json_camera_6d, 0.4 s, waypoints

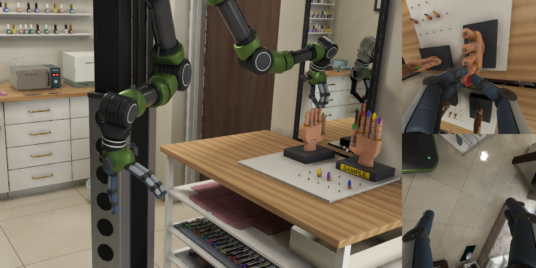R -162 167 1231, 43 90 5, 82 -36 -45, 126, tips 0 -75 146, 12 74 147, -12 74 147. L 493 -121 2032, 10 100 2, -42 2 91, 3, tips 0 10 143, 12 -11 146, -12 -10 146. Base. Camera 637, 4 -96 -27
{"right": {"position": [-0.162, 0.167, 1.231], "rotation": [0.382, -0.234, 0.894, 0.818, -0.364, -0.445], "gripper": 0.126, "thumb": [0.000, -0.075, 0.146], "index": [0.012, 0.074, 0.147], "middle": [-0.012, 0.074, 0.147]}, "left": {"position": [0.493, -0.121, 2.032], "rotation": [-0.904, 0.096, -0.417, -0.417, 0.023, 0.909], "gripper": 0.003, "thumb": [0.000, 0.010, 0.143], "index": [0.012, -0.011, 0.146], "middle": [-0.012, -0.010, 0.146]}, "base": [0.000, 0.000, 0.000]}

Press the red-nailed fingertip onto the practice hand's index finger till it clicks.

{"right": {"position": [-0.160, 0.166, 1.233], "rotation": [0.382, -0.231, 0.895, 0.819, -0.363, -0.444], "gripper": 0.126, "thumb": [0.000, -0.075, 0.146], "index": [0.012, 0.074, 0.147], "middle": [-0.012, 0.074, 0.147]}, "left": {"position": [0.492, -0.121, 2.031], "rotation": [-0.903, 0.080, -0.421, -0.421, 0.013, 0.907], "gripper": 0.000, "thumb": [0.000, -0.005, 0.137], "index": [0.012, 0.003, 0.140], "middle": [-0.012, 0.005, 0.139]}, "base": [0.000, 0.000, 0.000]}
